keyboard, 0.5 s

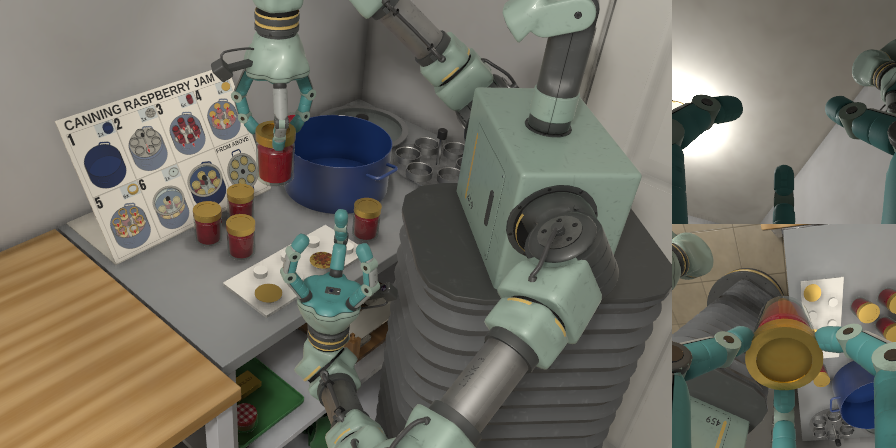R -60 499 923, 0 100 0, -18 0 98, 52, tips 0 -34 146, 29 18 146, -30 17 146. L 31 552 735, 0 -100 -1, 17 -1 99, 71, tips 0 44 146, 38 -22 146, -38 -22 146. Base. Camera 926, 3 58 81, 100 -6 0

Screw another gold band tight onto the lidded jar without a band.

R> d35 r50 s42 q27 x15 L> a36 r24 w107 e11 x1
